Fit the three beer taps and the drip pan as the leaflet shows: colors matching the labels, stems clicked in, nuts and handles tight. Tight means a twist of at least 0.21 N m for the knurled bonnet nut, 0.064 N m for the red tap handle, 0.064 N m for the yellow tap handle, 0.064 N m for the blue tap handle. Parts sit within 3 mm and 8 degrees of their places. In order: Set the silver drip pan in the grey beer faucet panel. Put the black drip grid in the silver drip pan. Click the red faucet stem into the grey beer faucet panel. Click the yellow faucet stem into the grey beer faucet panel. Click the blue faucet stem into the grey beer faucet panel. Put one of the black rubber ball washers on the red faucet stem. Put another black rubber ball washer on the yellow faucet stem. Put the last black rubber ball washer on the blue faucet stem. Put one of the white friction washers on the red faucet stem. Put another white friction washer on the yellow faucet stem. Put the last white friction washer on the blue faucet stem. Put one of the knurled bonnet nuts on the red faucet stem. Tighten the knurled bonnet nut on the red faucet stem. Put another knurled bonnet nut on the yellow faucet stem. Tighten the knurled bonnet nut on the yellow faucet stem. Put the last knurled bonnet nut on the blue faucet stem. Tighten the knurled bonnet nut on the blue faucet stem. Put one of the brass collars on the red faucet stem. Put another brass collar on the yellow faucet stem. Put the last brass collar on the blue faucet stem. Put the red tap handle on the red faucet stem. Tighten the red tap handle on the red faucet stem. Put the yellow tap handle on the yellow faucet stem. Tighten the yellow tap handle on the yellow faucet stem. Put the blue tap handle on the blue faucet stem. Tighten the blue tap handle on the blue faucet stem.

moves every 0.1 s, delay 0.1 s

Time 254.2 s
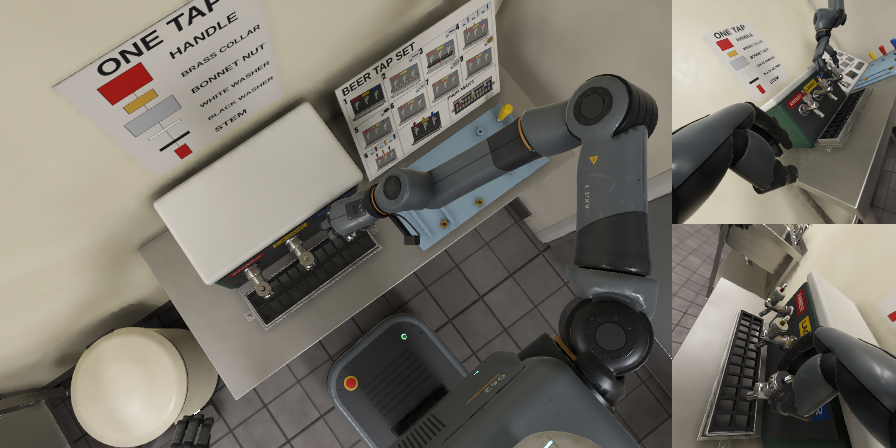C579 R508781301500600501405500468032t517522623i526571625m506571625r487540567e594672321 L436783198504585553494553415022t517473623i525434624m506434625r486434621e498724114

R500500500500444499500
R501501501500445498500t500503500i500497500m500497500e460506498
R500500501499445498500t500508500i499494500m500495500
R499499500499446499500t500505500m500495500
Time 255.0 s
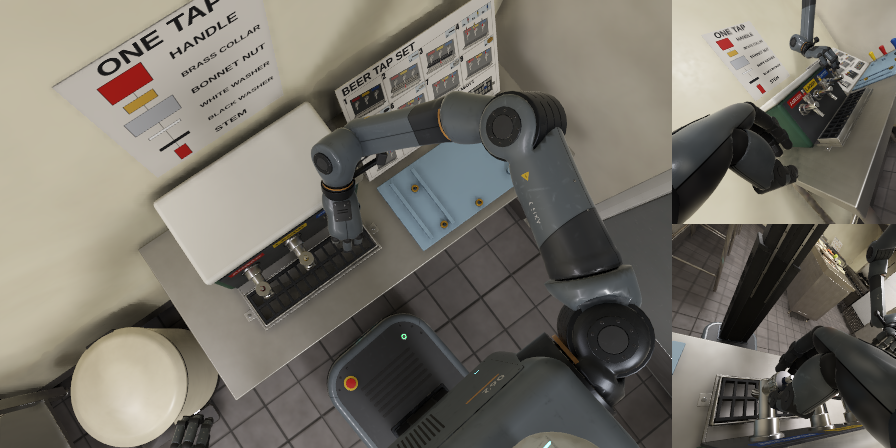C579 R509781301500600500515500401025t518525624i525566625m506566625r487540567e565675318 L435783198505585553494553415022t517473623i525434624m506434625r486434621e498724114

R499500500500538501500t501521494i499491497r500500497
R499499499500550501500i499490497m500492497r500500497
R499499499500555501500r500500497
R498499499500555501500r500500497
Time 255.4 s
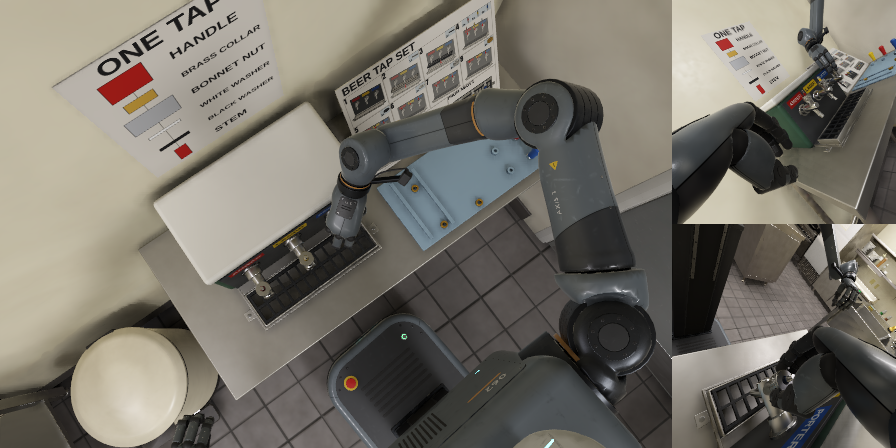C579 R509781301500600501456501410022t517527623i525566624m506566624r487540562e577674321 L436783199505585553494553415022t517473623i525434624m506434625r486434621e498724114

R498499500500555501500r500500497
R498499501500555501500
R498499501500555501500r500501497
R498499501500555501500
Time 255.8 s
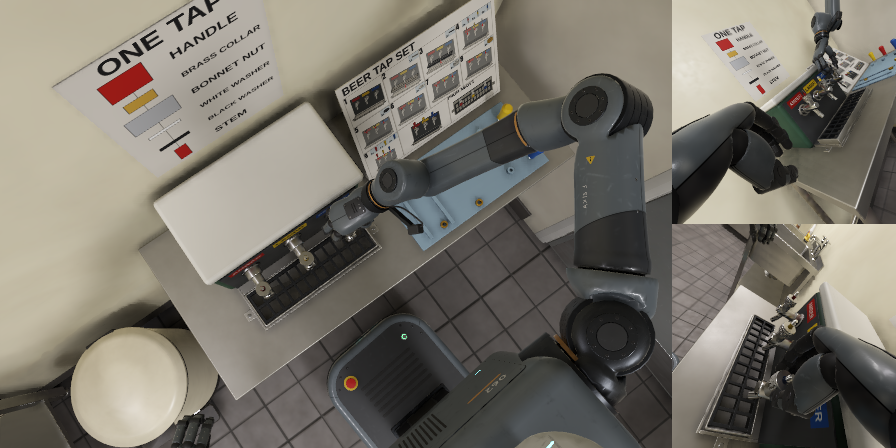C579 R508781301501600500404501473022t516527623i525565624m506566624r487540559e592672321 L436783198505585553494553416022t517473623i525434624m506434625r486434621e498724114

R498499502501555501500
R498499502501555501500r500501499
R498499502501556501500e482523501
R499499502501555501500
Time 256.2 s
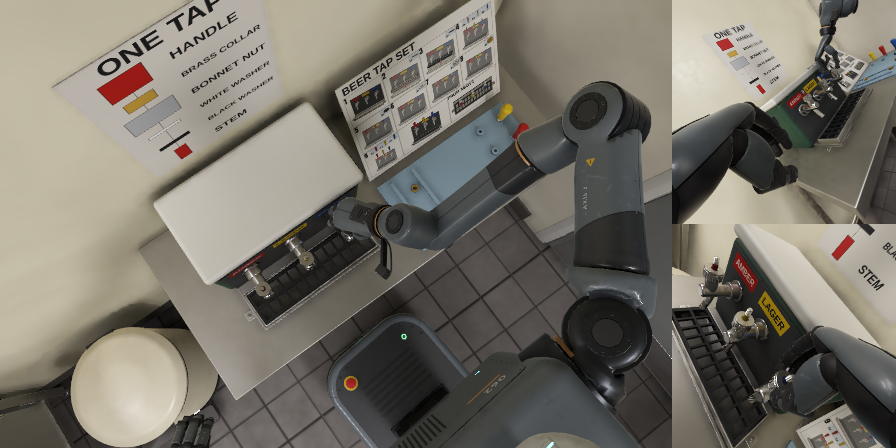C579 R508781301500600499416501554022t516527623i525565624m506566624r487542557e595678321 L436783198504585553494553415022t517473623i525434624m506434625r486434621e498724114

R499499502501555500500e466525498
R500499503501556500500 L500500501
R500499503501556500500e465528492
R500499502501553499500t503515496i499493498m500495498r500501500
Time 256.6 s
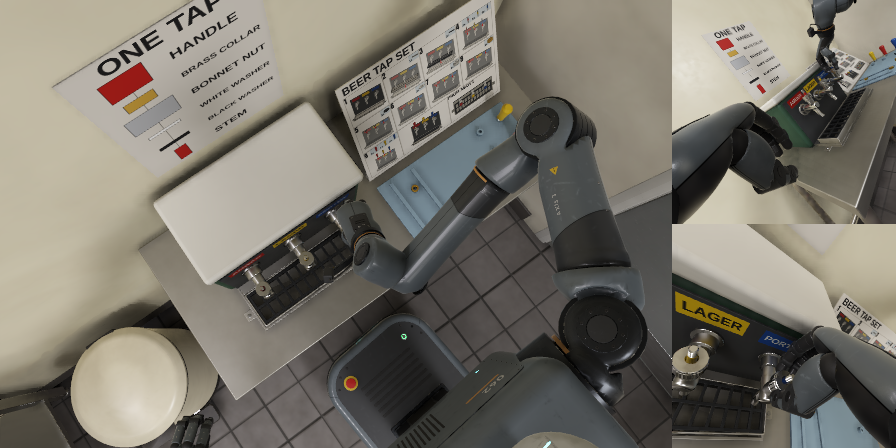C579 R508781301499600499484501599022t516527623i525565624m506566624r487542557e582689320 L435783198504585553494553415022t517473623i525434624m506434625r486434621e498724114

R501499502501543499500t501505499i500498499m500498499r500501500
R501499502501530499500t500499500i500501500m500501500r500499500
R501499501501505500500i500501500m500501500r500499500e496500499
R500499501501481500500t500499500i500502500m500503500
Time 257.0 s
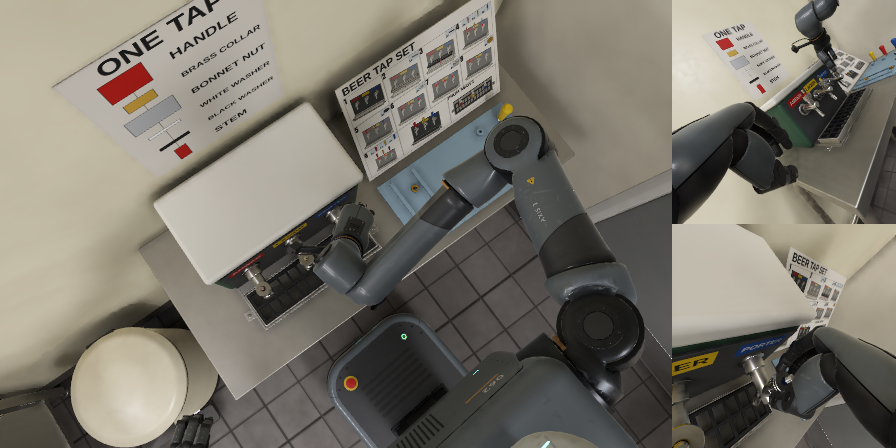C579 R508781302500600500538500593026t516524624i525566624m506566624r487542557e573699317 L435783198505585553494553415022t517473623i525434624m506434625r486434621e498724114

R500499501500462500500t500499500i500503500m500503500
R500500500500450499500i500503500m500503500e524473510
R500500499500444499500t499500499 L501499500
R499500499500443500500e534470507
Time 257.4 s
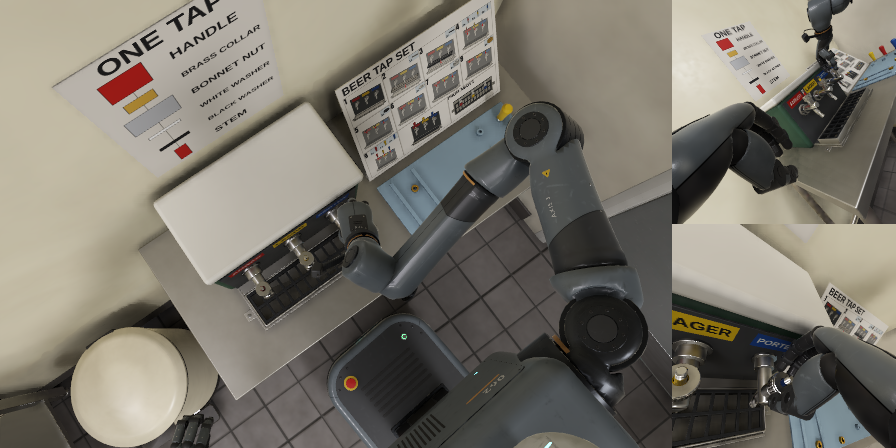C579 R508781302501600501480499598031t517522624i526569624m506569624r487542557e579692320 L435783199505585553494553416022t517473623i525434624m506434625r486434621e498724114

R500501499500443500500
R500500499500443500500e532474501
R500500500499443500500
R500500500499442499500
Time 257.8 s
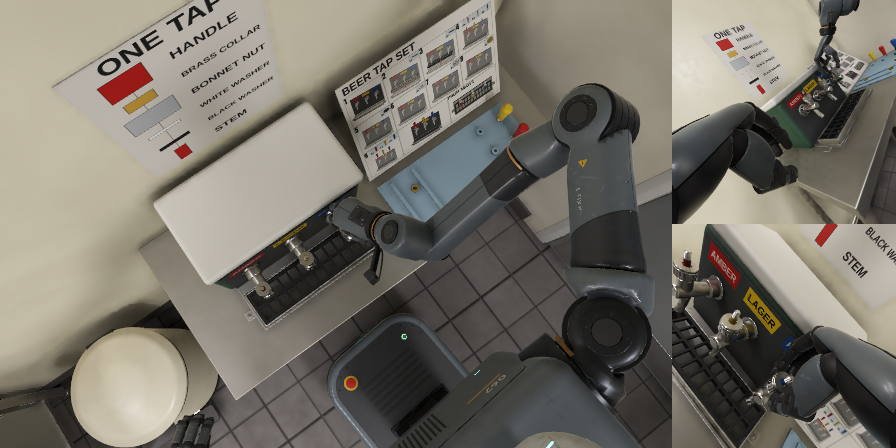C579 R508781302500600501414500550031t516522623i526570624m506569624r487542557e592680321 L436783198504585553494553416022t517473623i525434624m506434625r486434621e498724114

R501501499500443499500t500501500
R501500499500443500500
R501500499499443500500e482492501
R501500500499443499500r500500502
